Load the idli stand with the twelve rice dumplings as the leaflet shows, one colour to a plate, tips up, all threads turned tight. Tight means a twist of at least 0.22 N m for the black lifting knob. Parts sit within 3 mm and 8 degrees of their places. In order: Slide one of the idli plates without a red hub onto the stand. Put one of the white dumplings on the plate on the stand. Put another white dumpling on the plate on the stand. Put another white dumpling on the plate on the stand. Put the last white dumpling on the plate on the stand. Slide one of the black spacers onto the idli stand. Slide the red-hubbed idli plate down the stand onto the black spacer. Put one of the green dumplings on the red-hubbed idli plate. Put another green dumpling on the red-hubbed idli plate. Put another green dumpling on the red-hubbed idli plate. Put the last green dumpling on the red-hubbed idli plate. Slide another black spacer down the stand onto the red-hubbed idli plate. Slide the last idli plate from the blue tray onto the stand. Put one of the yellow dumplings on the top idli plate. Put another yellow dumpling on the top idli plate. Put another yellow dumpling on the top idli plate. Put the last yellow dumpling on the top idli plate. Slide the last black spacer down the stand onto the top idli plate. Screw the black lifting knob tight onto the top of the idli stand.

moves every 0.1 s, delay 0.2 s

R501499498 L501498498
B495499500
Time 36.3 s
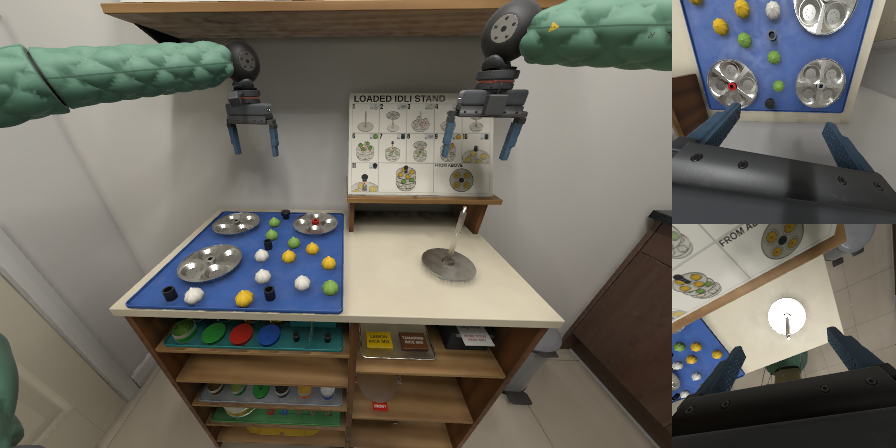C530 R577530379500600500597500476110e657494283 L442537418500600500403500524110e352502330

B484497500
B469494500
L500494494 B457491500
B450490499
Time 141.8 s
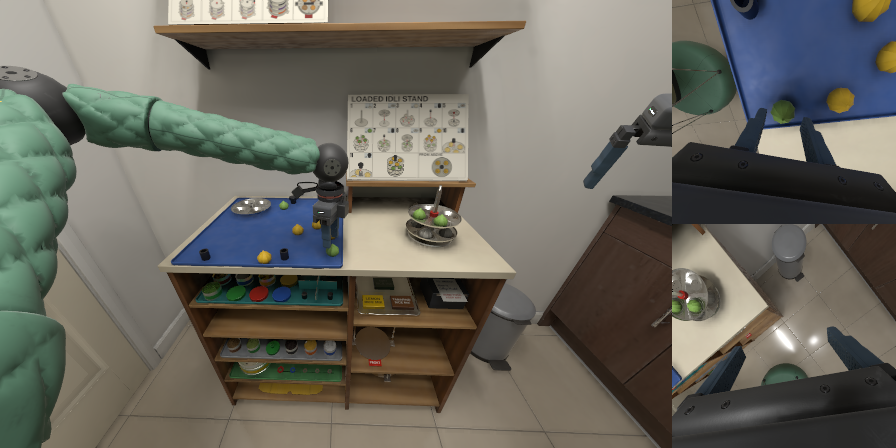C530 R617532332516594530588500452110e687517225 L496588381500600500538500593046e376503351

hold
hold
hold
L499509499
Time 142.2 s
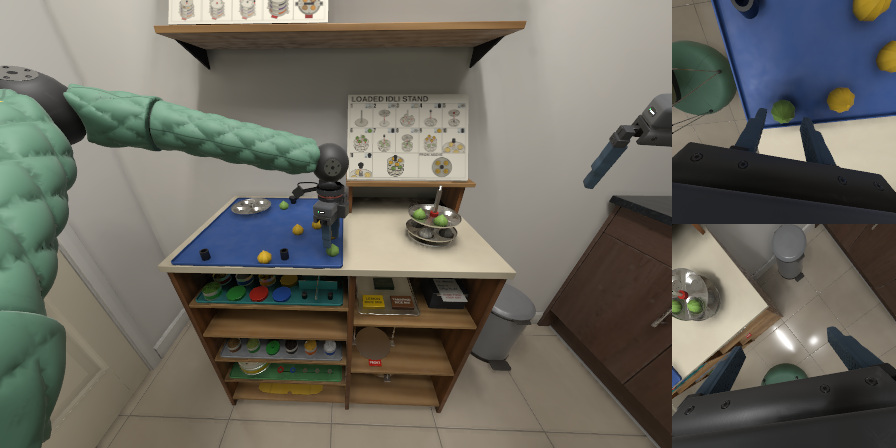C530 R617532332516594530588500452110e687517225 L496588381500600500538500593046e377503351

L500519498
L501520498
L501514499
L500508499
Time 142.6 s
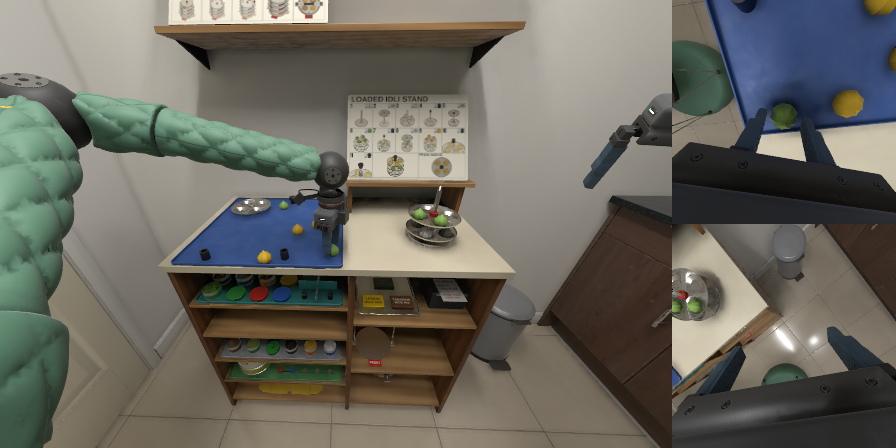C530 R617532332516594530588500452110e687517225 L496594381500600500538500593046e377506353

hold
hold
L498498500501500500497
L499498500500500500496e505499502
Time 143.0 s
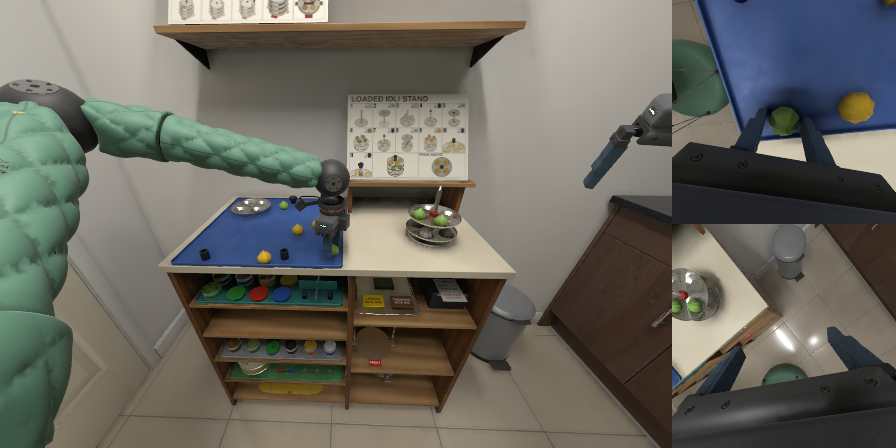C530 R617532332516594530588500452110e687517225 L497597380500600500538500593046e378507354

hold
L499499499
hold
hold
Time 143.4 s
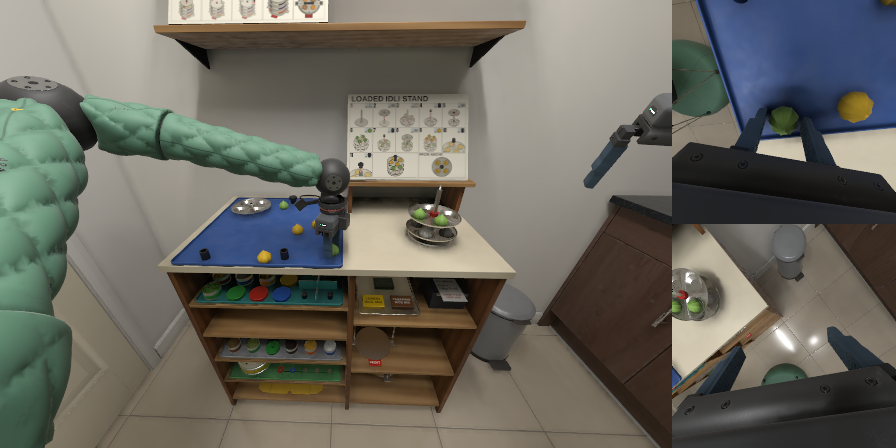C530 R617532332516594530588500452110e687517225 L497597381500600500538500593046e378506353

hold
L499499500501500500497
hold
L499498499500500500497
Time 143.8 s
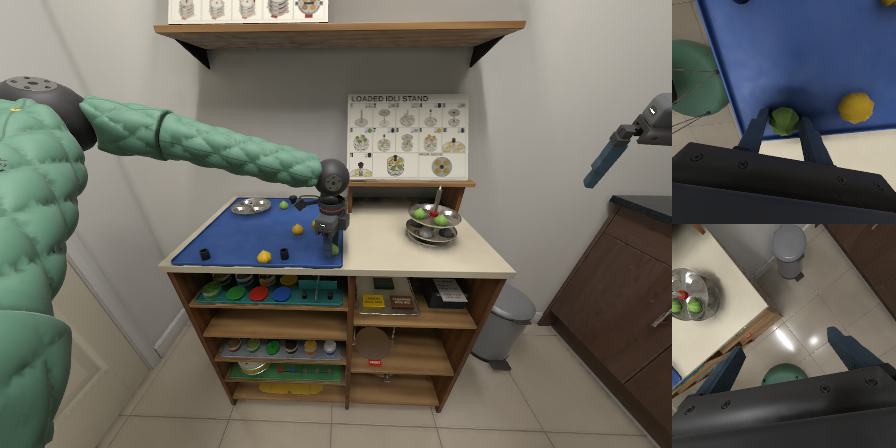C530 R617532332516594530588500452110e687517225 L496597381500600500538500593039e378506353

hold
L499499499
hold
L499499499500500500497
L499499499500500500496
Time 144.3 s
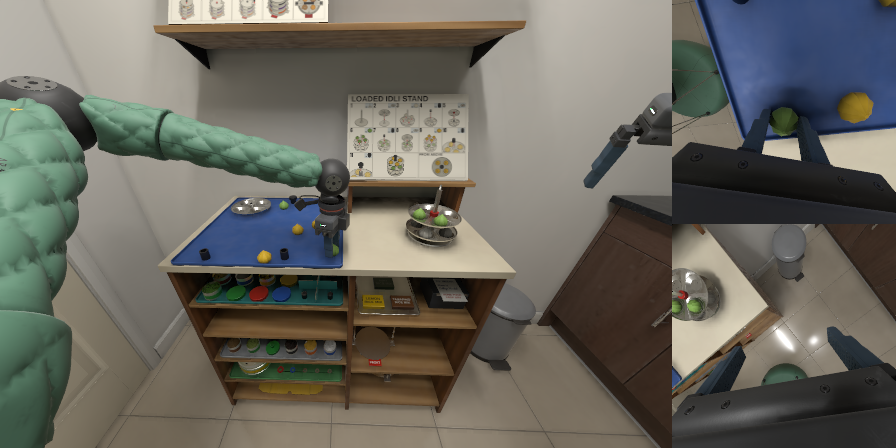C530 R617532332516594530588500452110e687517225 L496597381500600500538500593036e378506353

hold
hold
L500485500
L502470501e503490497
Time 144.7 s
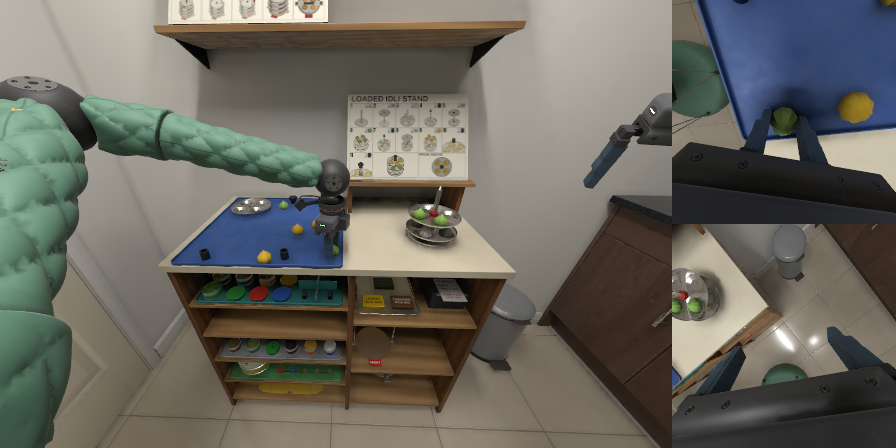C530 R617532332516594530588500452110e687517225 L497597380500600500538500593033e378506353

L513461503500498499500e514484499
L526460506500495500500e527482505
L537466509500493500497e539483511
L544471512500493500509e546484514
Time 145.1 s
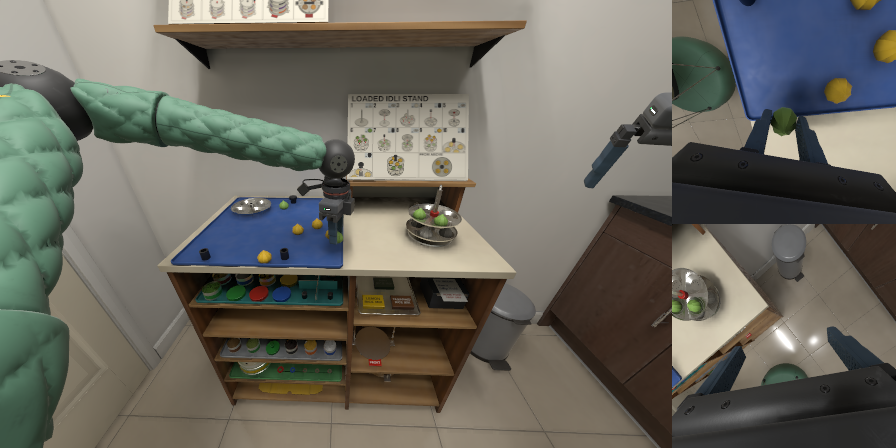C530 R617531332516594530588500452110e687517225 L505580383500600500533500594033e383499352

L546475513500493500500e549487514
L545476512501492499500e548489511
L545475511501492499500e549490510
L546474512500492499500e550491509
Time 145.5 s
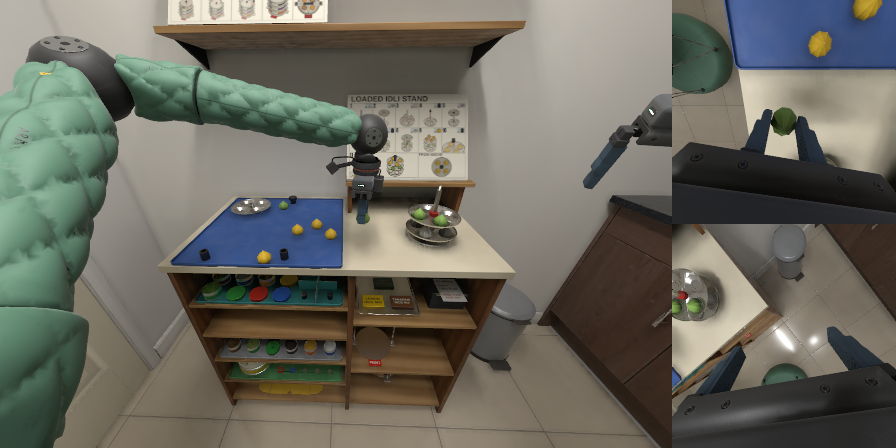C530 R617532332516594530588500452110e686517225 L522571388499600500523500597032e402492356

L546475512500492499500e551492508
L546475512501492500500e552494506
L546475512501492500500e553496505
L546475512500492499500e553497503
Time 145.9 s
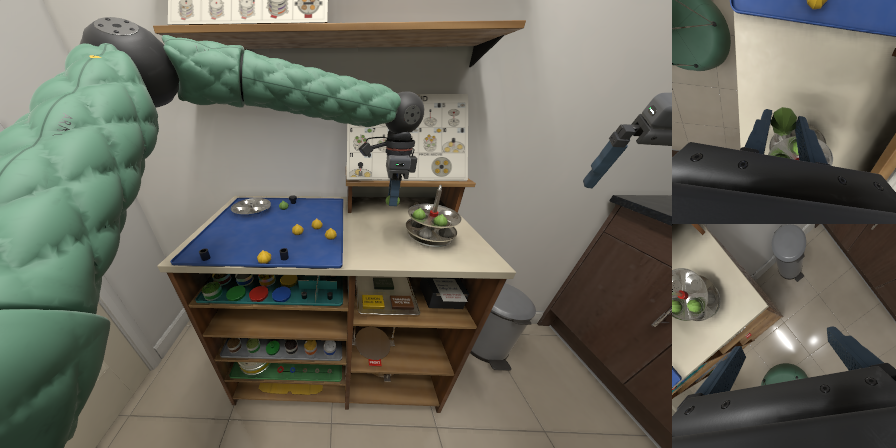C530 R617532331516594530588500452110e686517225 L543561393500600500511500599032e422487358

L544475512500493499500e553498502
L546475513501492500500e556500500
L546479513501492500500e558504500
L548484513501492499500e559508500
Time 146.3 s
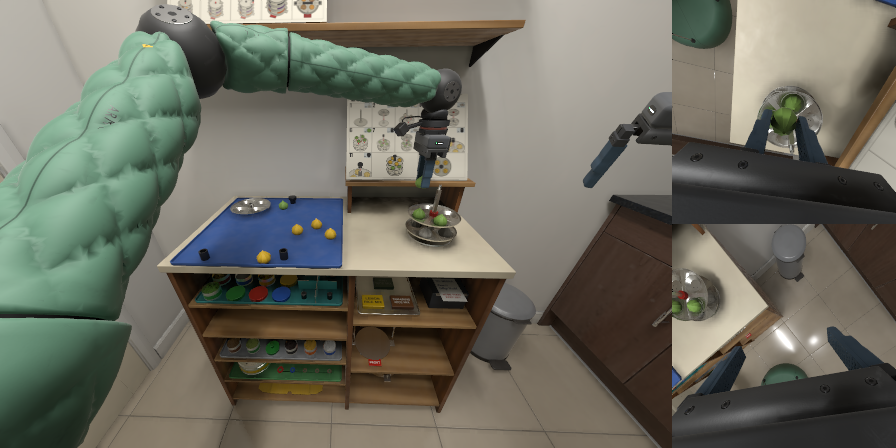C530 R616532331516594530588500452110e686517225 L563550399500600500500500600032e443484358

L543503511501492499500e555516503
L536523509501493500500e548523505
L522540507e533527509
L509548503500499499500e517527512
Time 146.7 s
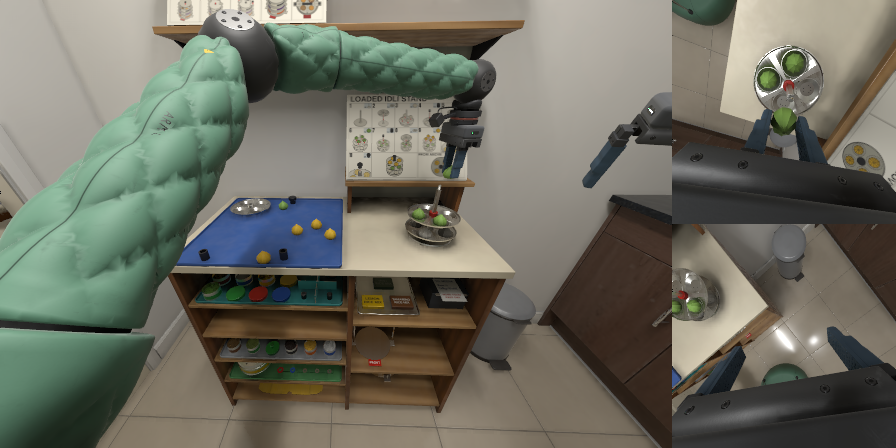C530 R616532332516594530588500452110e686517225 L583551404499600500488500599032e464488358

L500549500e509526513
L498544499e508524511
L499534499
L499522498
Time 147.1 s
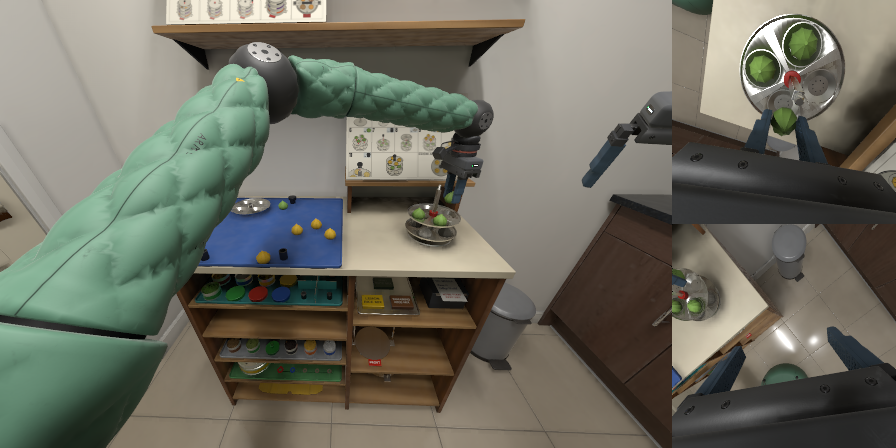C530 R616532331516594530588500452110e686516225 L585573405500600500487500599032e467496362

L499510499
hold
L498499499
hold
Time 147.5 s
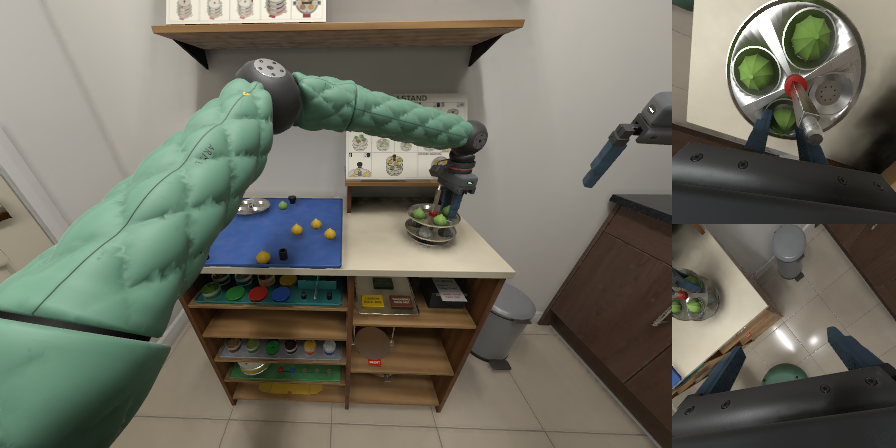C530 R616532331516594530588500452110e686517225 L585579405500600500487500599032e467499363

hold
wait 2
L498499499500500500513
hold
L498499499
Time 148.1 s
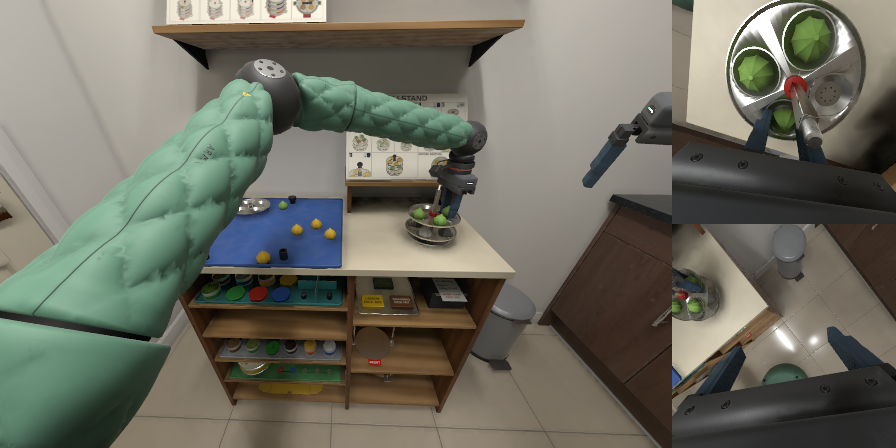C530 R616532331516594530588500452110e686517225 L585579405500600500487500599032e467499363

hold
L498496499
L493485499
L486472498e494491497
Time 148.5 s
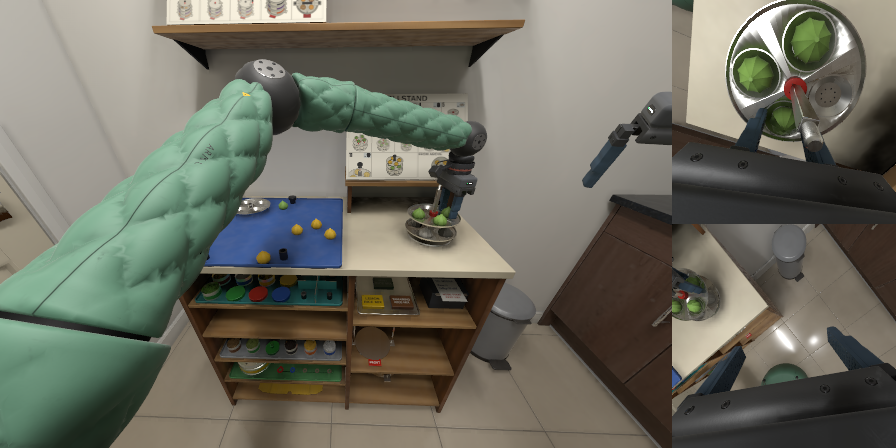C530 R616532331516594530588500452110e686517225 L585579405500600500487500599045e466499363

L475465498500499500500e484485495
L463463499500498500500e473484496
L453477502500497500500e464491500
L447491504500496500500e459497502
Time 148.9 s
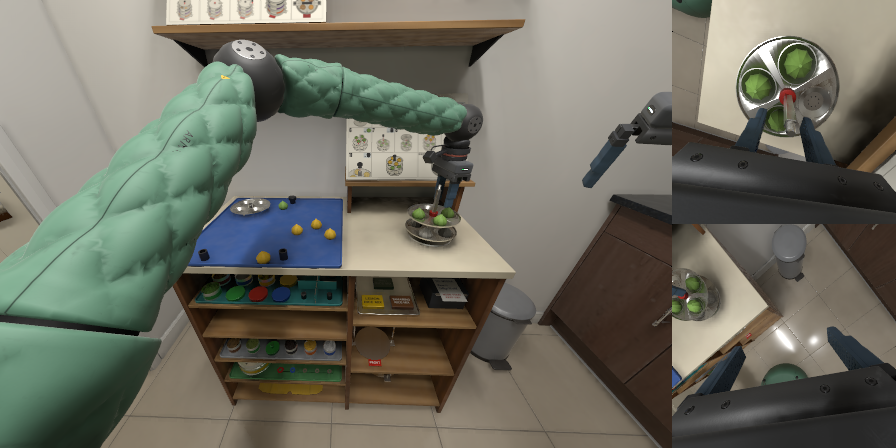C530 R616532331516594530588500452110e686516225 L575566405500600500486500599045e456491361

L446502505500496500500e459501502
L445505506500496500500e458502501
L445506505500495500500e459504501
L444506505500495500500e458505499
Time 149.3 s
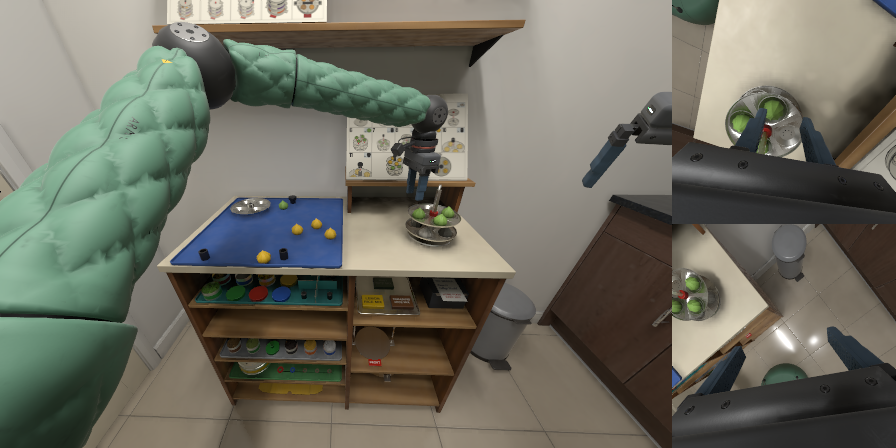C530 R616532331516594530588500452110e686517225 L552566407500600501480500598045e435488360

L444506505499496500500e460506498
L445506506499496501500e462507497
L444506507500495501500e461508496
L445506506500495500500e461509495
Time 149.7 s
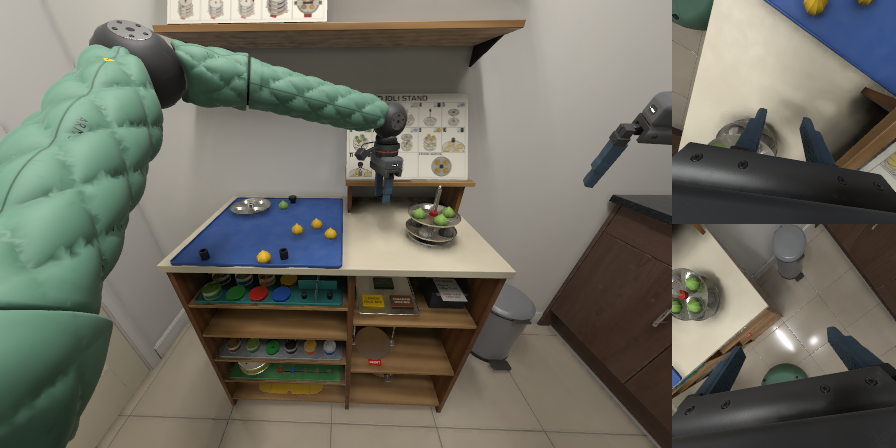C530 R616531331516594530588500452110e686517225 L526569410500600500472500596045e414489358

L444506508500495500500e462510494
L445506511500496500500e465511494
L447507514500496500500e468513495
L448507517500495501500e472514496
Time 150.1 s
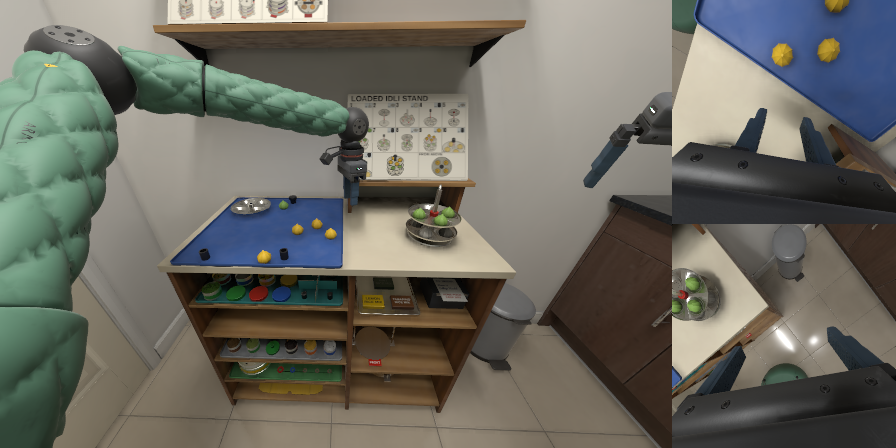C530 R617532331516594530588500452110e687517225 L505572414500600500466500594045e395492354

L449507521500495501500e471524499
L451506524500495500500e472531502
L451507529500495500500e478526502
L454507531500495500500e486518502
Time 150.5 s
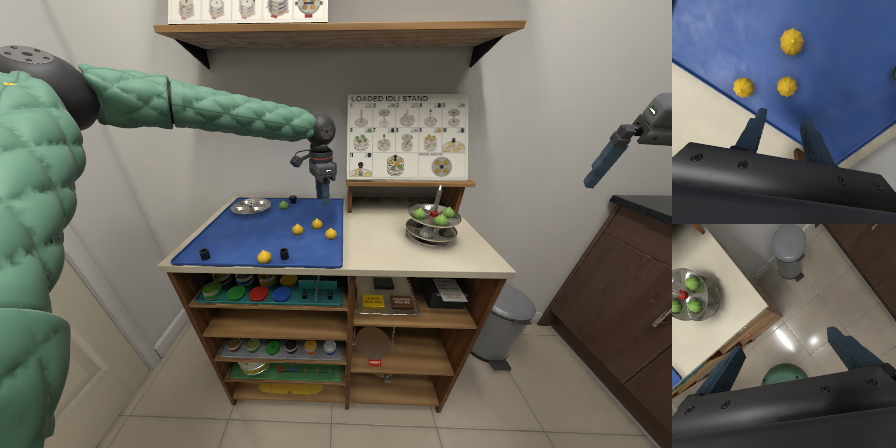C530 R617531331516594530588500452110e687517225 L483575423500600500459500591045e380500351

L457506534500495500500e492515503
L459507536500496500500e497514505
L460507538501496501500e500516507
L461506537501496501500e499526511
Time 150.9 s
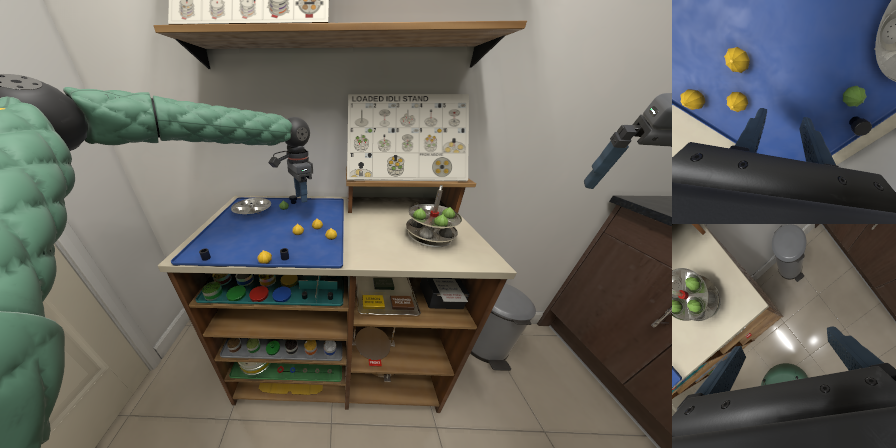C530 R617532331516594530588500452110e687517224 L464579438501600499453501588045e374507351

L462507537500495500500
L465509533500496500500
L479513520501498500500
L490516509
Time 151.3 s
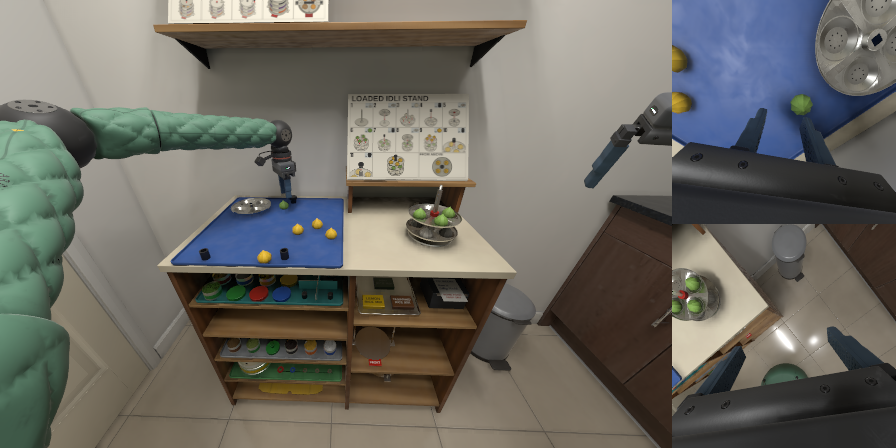C530 R617532331516594530588500452110e687517224 L449583454500600499448501585045e372516353

L497510502
hold
hold
hold
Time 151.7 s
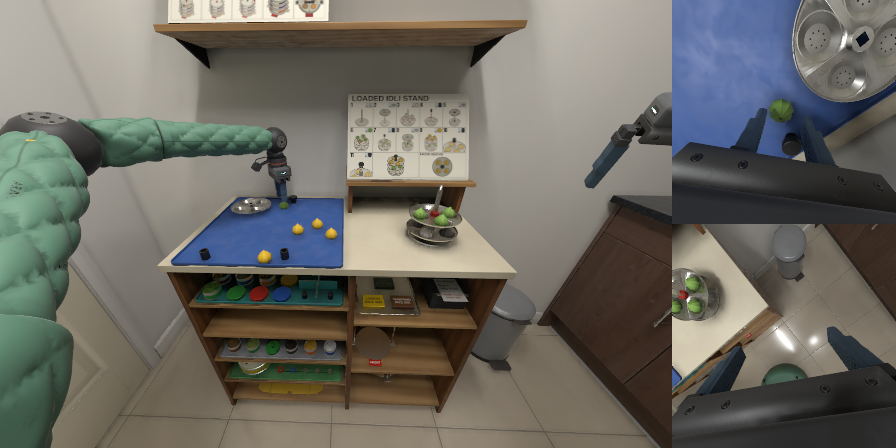C530 R617532331516594530588500452110e687517224 L446588457500600500447500585045e372519354

hold
hold
L500498499
L501498499
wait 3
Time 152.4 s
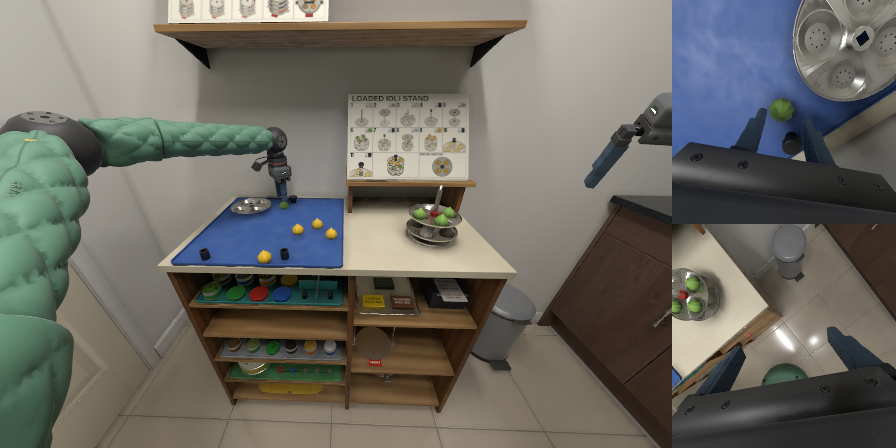C530 R617532331516594530588500452110e687517224 L446588457500600500447500585045e372518354

L500509498500502500500
L502518497500504500500e507508507
L501520498e507508507
L501515499
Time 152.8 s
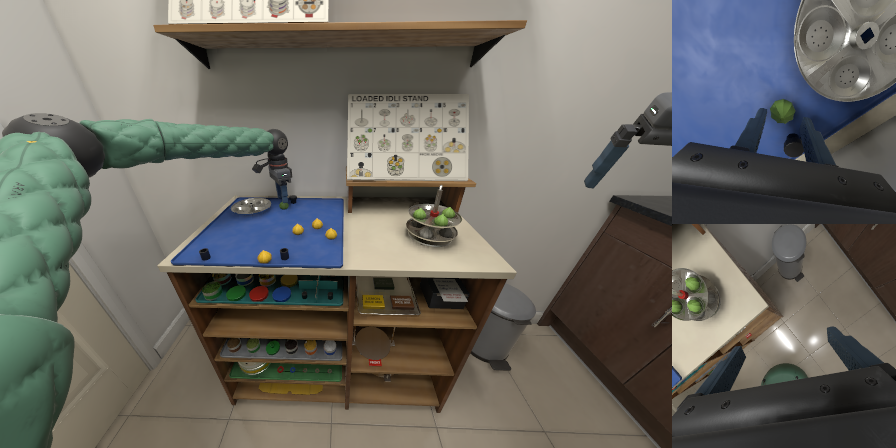C530 R617531331516594530588500452110e687517224 L447592457500600500449500586045e372520355

L499508499
hold
hold
L500498499500500500497
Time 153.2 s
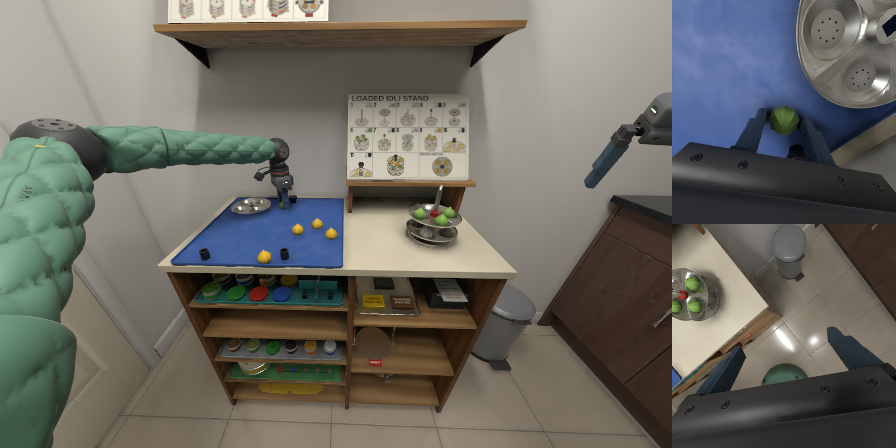C530 R617532331516594530588500452110e687517224 L447597456500600500450500587045e372521355

L500499499
hold
L499499499500500500497
hold
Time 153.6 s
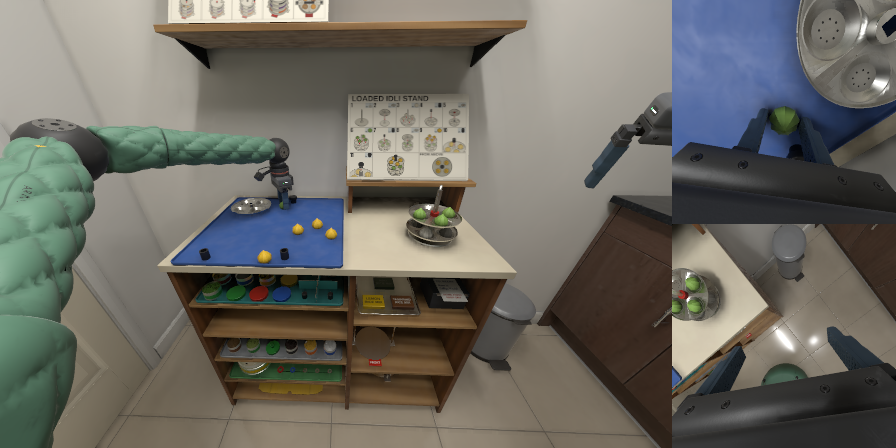C530 R617532331516594530588500452110e687517224 L447597456500600500450500587042e372521355

L499498499501500500497
hold
L500498499500500500500
hold
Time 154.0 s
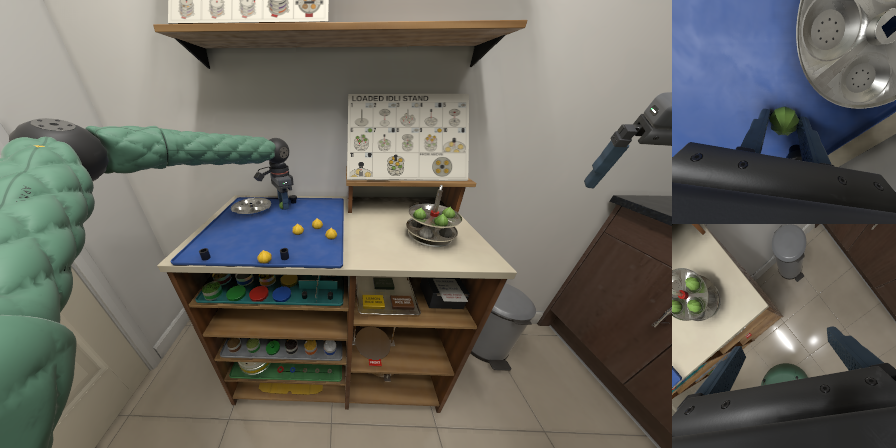C530 R617532331516594530588500452110e687517224 L447597456500600500450500587037e372521355

L500499499500500500497
L499499499500500500496
hold
hold
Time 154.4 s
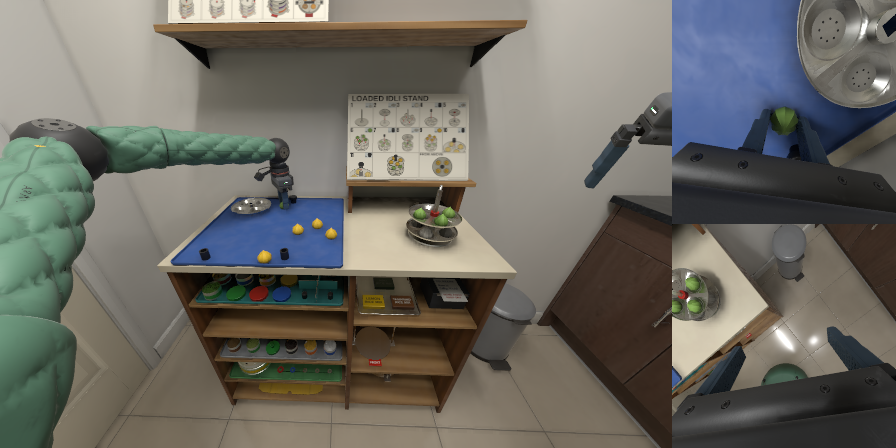C530 R617532331516594530588500452110e687517224 L447597456500600500450500587034e372521355

L500484498
L503470496500499500500e507490501
L515465487500495500500e509485500
L529470478500491500500e512484501
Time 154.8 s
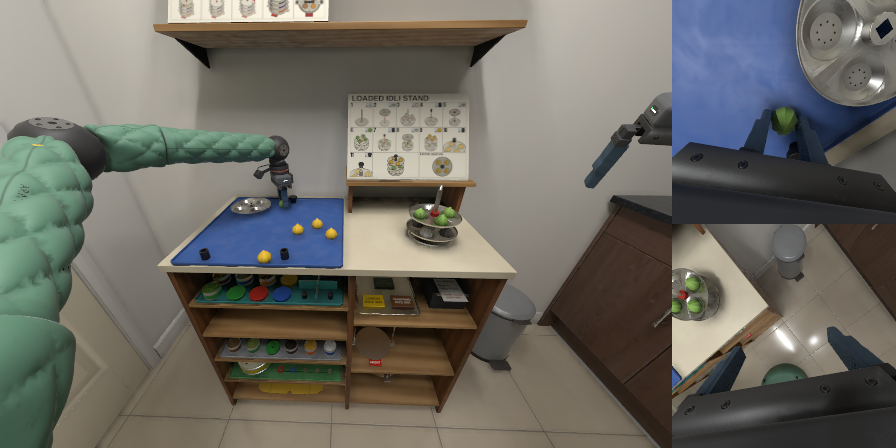C530 R617532331516594530588500452110e687517224 L448591456500600500449500586033e372519354

L538479471500489500500e513487503
L542488468500488500500e515488504
L543494468500487500500e518489506
L544493468500487500500e521489507
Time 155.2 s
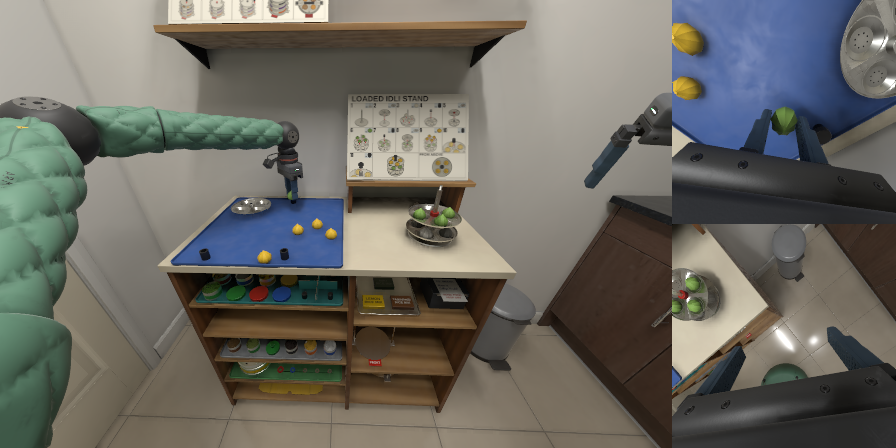C530 R617532331516594530588500452110e687517224 L463582445500600500437500577034e375511354

L546492469500486499500e524488508
L548493472499486499500e528489510
L549492475499486500500e533489512
L550492477500487500500e536489512
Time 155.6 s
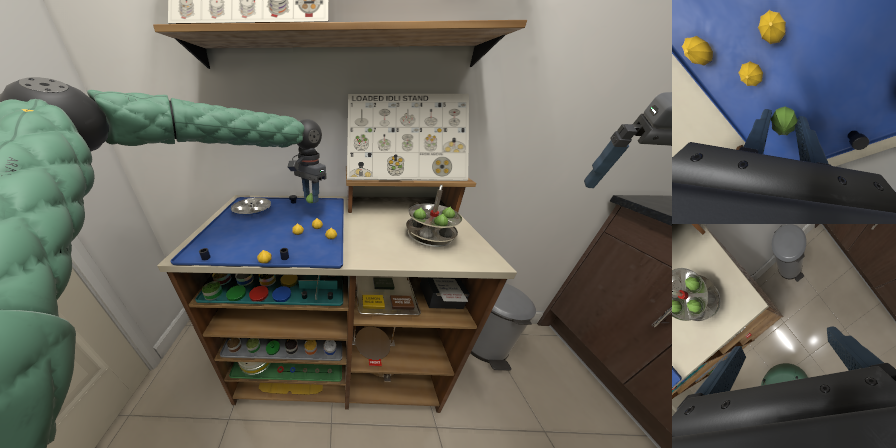C530 R617532331516594530588500452110e687517224 L483579432500600500422500563034e383505355

L549492480500487499500e538490511
L551492482500486499500e542490511
L552493485500486499500e546491512
L552493488500487500500e548493512
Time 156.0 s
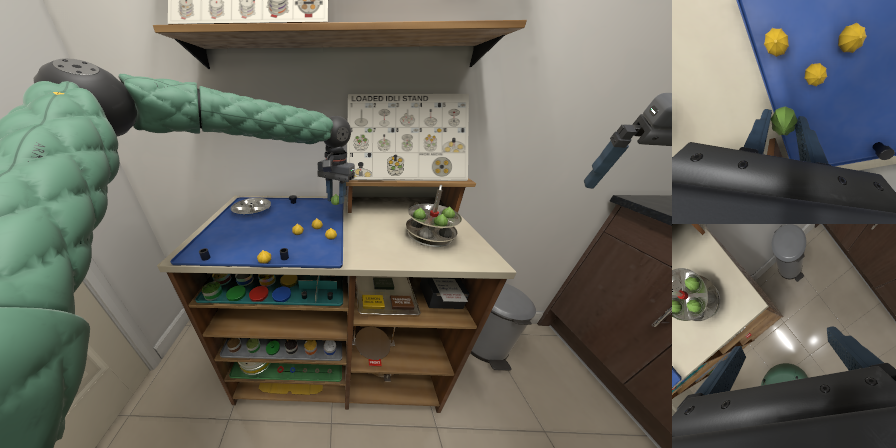C530 R617531331516594530588500452110e687517224 L505576423500600500411500545034e398498358

L551493491500487500500e550495511
L552493493500487499500e552496510
L553492495500487499500e553498509
L554492495500487499500e556499507
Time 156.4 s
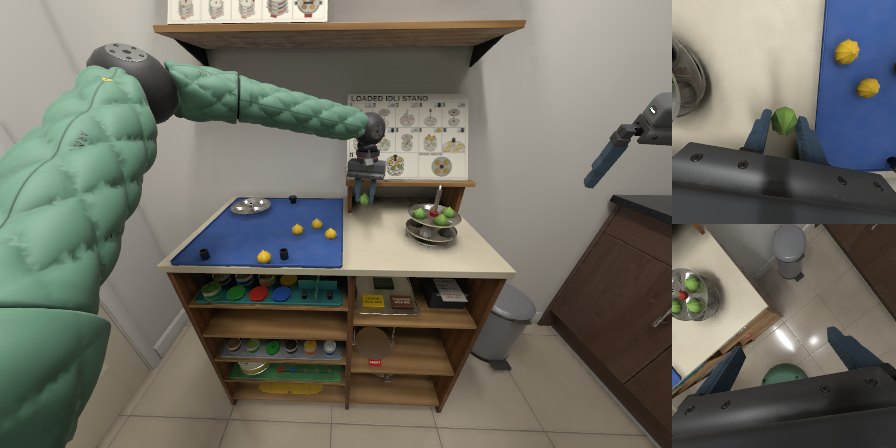C530 R617532331516594530588500452110e686517224 L531574419500600500403500523034e417494361

L553493495500487500500e556501505
L552492495501487500500e556503504
L553492494501487499500e557504502
L552494495500487499500e557507500
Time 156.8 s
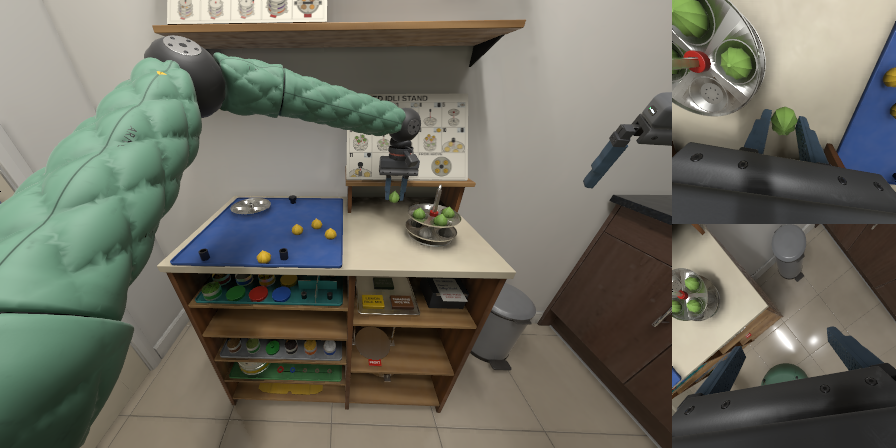C530 R616532331516594530588500452110e686517225 L552572417499600500400499506034e439492363

L544504496500489499500e550512502
L536515496501491499500e543515503
L519520498
L504518499500499500500
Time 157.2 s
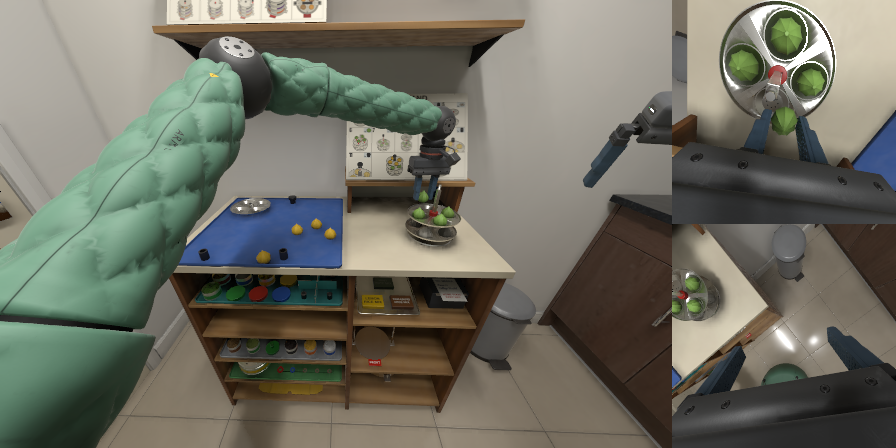C530 R616532331516594530588500452110e686517225 L572574415500600500401500489034e458494362

L498509499
hold
L499498499
hold
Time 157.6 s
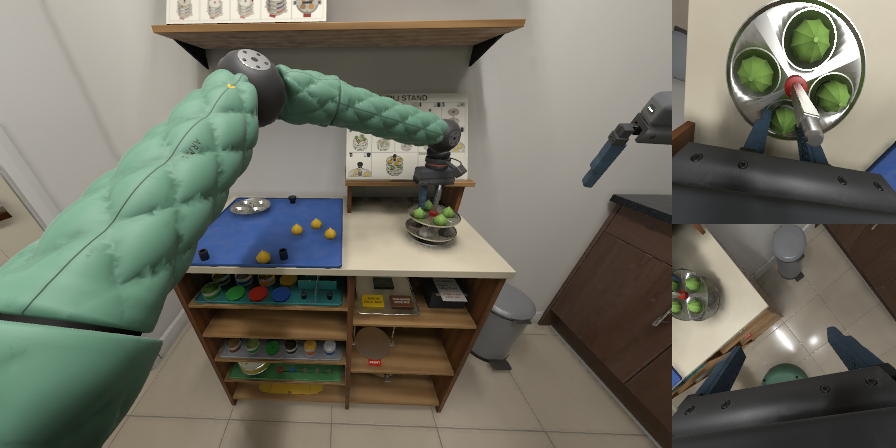C530 R616532331516594530588500452110e686516225 L574579415500600500401500488034e460496363

hold
hold
L497499500
L497498500
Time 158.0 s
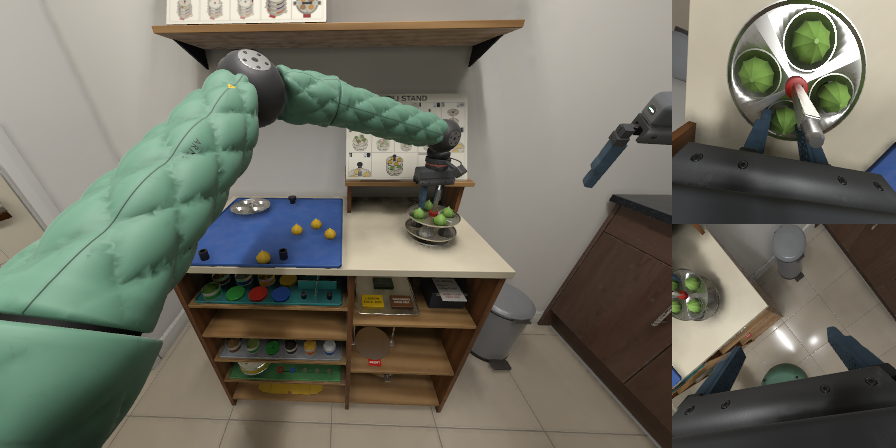C530 R616532331516594530588500452110e686517225 L573579415500600500401500488034e460496363

hold
hold
hold
L498500499
L498500499500500500512
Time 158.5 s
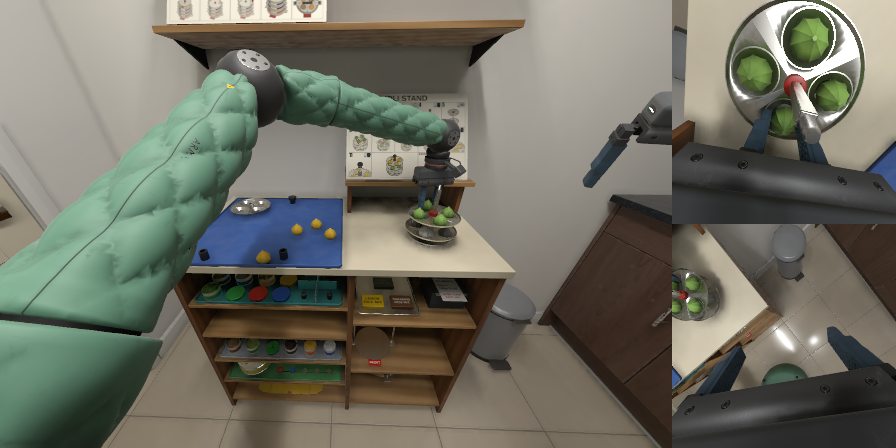C530 R616532331516594530588500452110e686517225 L573579416500600500401500488034e460496363

L499500499
hold
hold
L498496499
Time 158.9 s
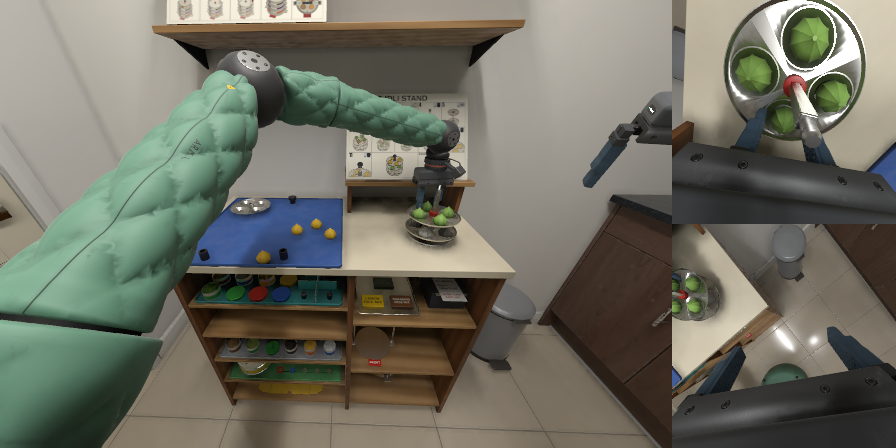C530 R616532331516594530588500452110e686517225 L573580415500600500401500488046e460497363

L497484498
L495473498500502499500e501495497
L484475495499509499500
L473484491497515500500
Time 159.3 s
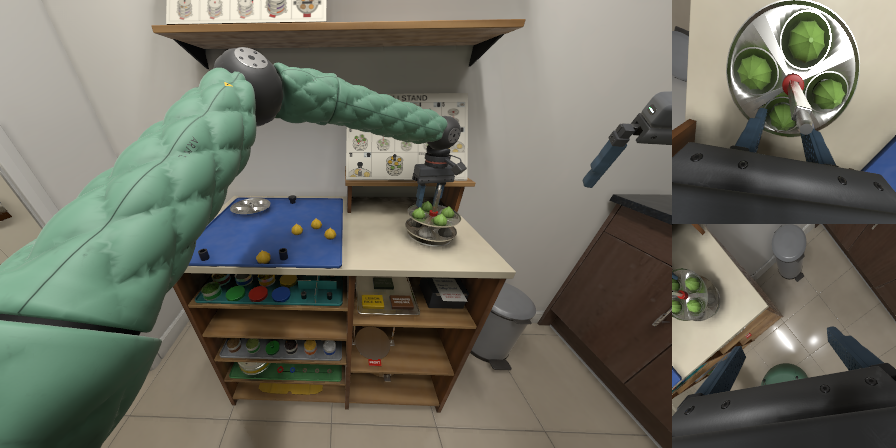C530 R616532331516594530588500452110e686517225 L572574415500600500401500489046e458494362

L467494491497518500500
L467499491497519500500e476508506
L467501491496518501500e478508505
L468500490496518502497e479510506
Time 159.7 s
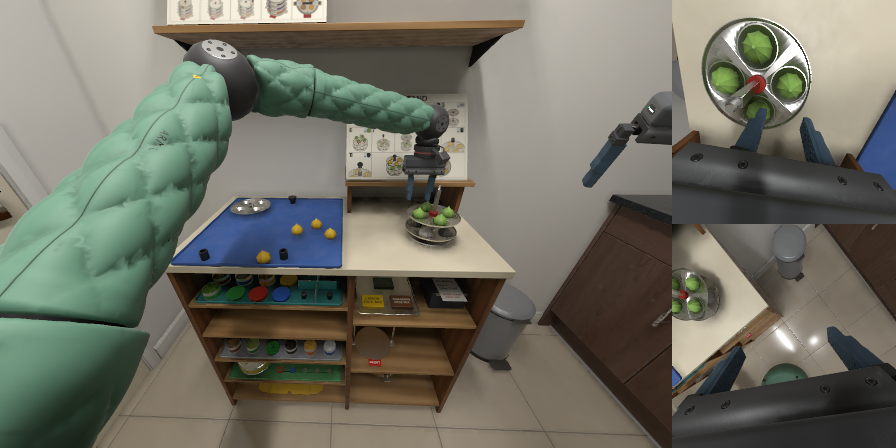C530 R616531331516594530588500452110e686516225 L560570412500600496401500515046e445493363

L467501490497519501496e478510506
L467501490497518501500e478509504
L467500490497518502497e479509503
L467500491497518502500e481509503
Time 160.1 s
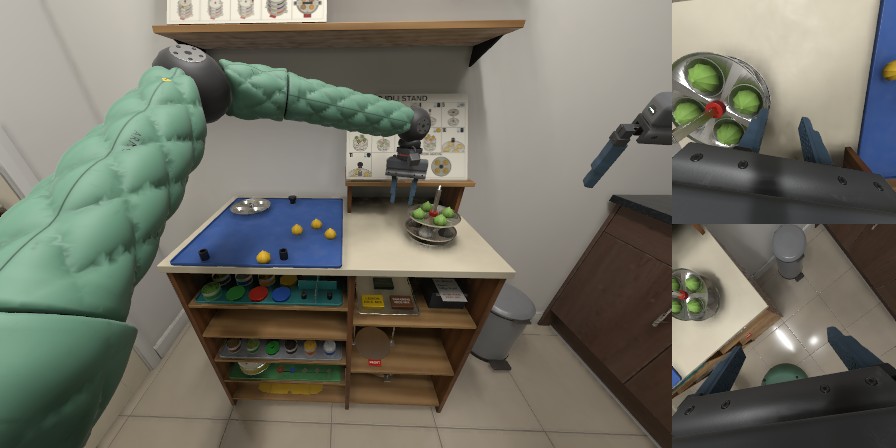C530 R616532331516594530588500452110e686517225 L546571408496600492409500542042e432495364

L467501491497518502497e482509503
L466501491497519502500e481508502
L466501491497519503497e481508501
L466500491497518503500e482507500
